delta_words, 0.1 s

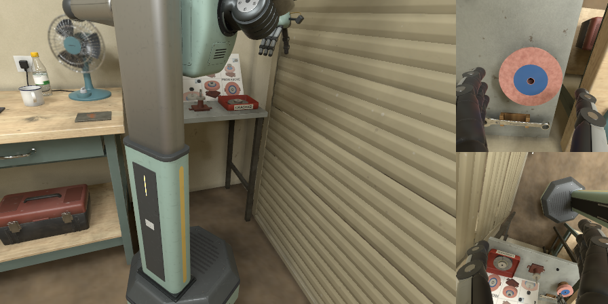R 202 109 1103, -1 100 -1, -69 -1 -73, 126, tips 0 -75 145, 23 74 147, 0 74 147, -23 74 147. L -429 370 1407, 0 100 -1, -93 0 -37, 126, tips 0 75 145, 23 -74 147, 0 -74 147, -23 -74 147. Base. Camera 1326, 3 46 89, 100 -6 0

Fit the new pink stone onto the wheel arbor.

R right 1 down 1 away 1 tipaway 0r500500500 L left 2 down 4 tipaway 0t500500500i500500500m500501500r500500500 B500500500
